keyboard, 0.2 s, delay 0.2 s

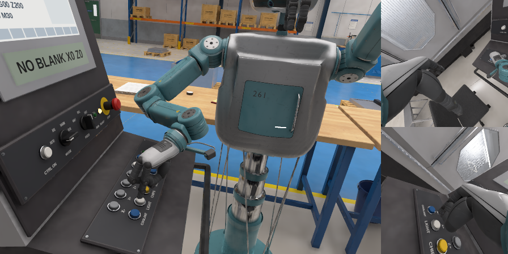R -88 382 494, -34 90 -29, -58 -44 -68, 0, tips 21 44 80, 17 48 125, 6 44 75. L 218 -9 599, 0 100 0, 23 0 97, 96, tips 15 12 123, 21 -106 124, 4 -106 125. Camera 422, 3 38 92, 100 -8 0

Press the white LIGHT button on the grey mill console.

R> a3 f12 w2
